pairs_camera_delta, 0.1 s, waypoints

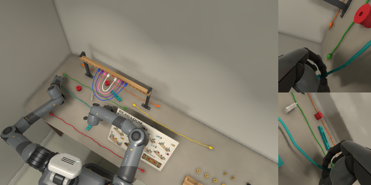R -212 158 1494, 27 46 85, 29 -88 38, 0, tips 18 38 107, 25 54 108, 6 45 63, -14 43 56. L -619 -69 1578, -53 11 84, -31 90 -31, 0, tips 17 -38 107, 25 -54 108, 6 -44 65, -13 -41 57. Base. Camera 1465, 7 -45 -89

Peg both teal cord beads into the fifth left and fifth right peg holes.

R: position x=+0 y=-2 z=-6 rotation rx=-0.2 ry=+0.0 rz=+0.0 thumb thumb_x=+0 thumb_y=+5 thumb_z=-2 index index_x=+0 index_y=-3 index_z=-1 middle middle_x=+0 middle_y=-1 middle_z=+1 ring ring_x=+0 ring_y=-1 ring_z=+1 | L: position x=+1 y=-3 z=-4 rotation rx=+0.1 ry=-0.5 rz=-0.7 thumb thumb_x=+1 thumb_y=-5 thumb_z=-2 index index_x=+0 index_y=+3 index_z=-2 middle middle_x=+0 middle_y=+0 middle_z=-1 ring ring_x=+0 ring_y=-2 ring_z=-1 | base forward=+0 left=+0 turn_left=+0.0
